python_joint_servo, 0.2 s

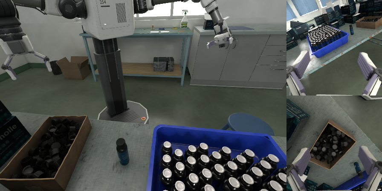R joints 170 76 120 97 75 -150, 395 -489 290, 0 0 -100, 0 100 0, 96. L joints 105 37 66 70 -89 16, 635 367 300, 36 -93 -7, -88 -31 -35, 96. Torso joints 742. Camera 1009 -414 489, -68 47 -56, 59 81 -4
right.servo_j([2.975, 1.325, 2.094, 1.700, 1.305, -2.617])
right.gripper.move(0.096)
left.servo_j([1.830, 0.654, 1.159, 1.220, -1.549, 0.273])
left.gripper.move(0.096)
torso.move(0.742)

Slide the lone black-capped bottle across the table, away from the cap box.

right.servo_j([2.971, 1.321, 2.091, 1.703, 1.301, -2.620])
left.servo_j([1.829, 0.653, 1.158, 1.220, -1.549, 0.275])
